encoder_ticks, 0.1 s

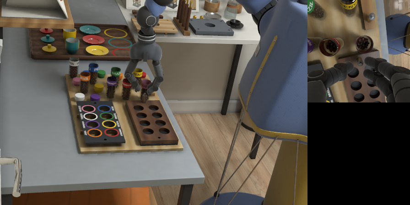R joints 129 11 -117 118 -54 29 20, 576 80 97, -8 1 -100, -100 6 8, 22, tips 0 -23 176, 15 22 178, -15 21 178. Torso joints 507. Base. Camera 727 1701 960, -10 -86 -49, -99 4 13
3516,2172,712,3391,1436,2380,2273,22,0,-23,176,15,22,178,-15,21,178,507,0,0,2048

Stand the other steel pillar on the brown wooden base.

3554,2201,718,3408,1422,2416,2204,21,0,-23,176,15,21,178,-15,20,178,507,0,0,2048
